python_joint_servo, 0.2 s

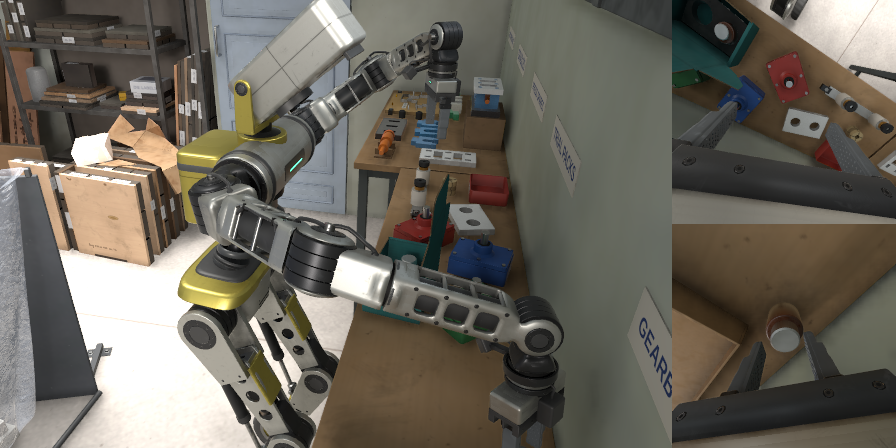R joints 100 39 -120 51 -74 72 -136, 596 -396 86, 11 -8 -99, 58 82 0, 48. L joints 126 59 -90 102 -64 115 -112, 371 289 336, 0 0 -100, -34 94 0, 110. Torso joints 401. Base. Camera 465 -952 718, -23 85 -47, 96 27 1
right.servo_j([1.751, 0.680, -2.096, 0.883, -1.294, 1.254, -2.377])
right.gripper.move(0.048)
left.servo_j([2.196, 1.037, -1.577, 1.775, -1.117, 2.012, -1.957])
left.gripper.move(0.110)
torso.move(0.401)
base.move(0.000, 0.000, 0.000)

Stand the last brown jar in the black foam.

right.servo_j([1.726, 0.668, -2.129, 0.873, -1.270, 1.208, -2.379])
left.servo_j([2.194, 1.041, -1.578, 1.781, -1.119, 2.008, -1.956])
torso.move(0.403)
